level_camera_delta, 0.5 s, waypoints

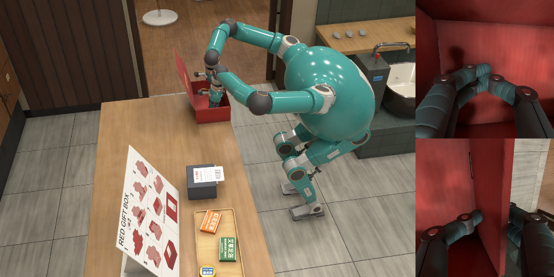R -30 1181 1769, -5 93 37, -12 -37 92, 4, tips 0 -10 142, 12 11 144, -12 11 144. L -34 1202 1593, -23 97 10, -9 -12 99, 0, tips 0 0 142, 12 0 144, -12 3 142. Base. Camera 1218, -3 65 76, 100 4 0

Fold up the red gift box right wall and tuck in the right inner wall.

R499509501501500500496t500499502i500497499m500493497 L500508498499500499501t500496498i500504498m500501501
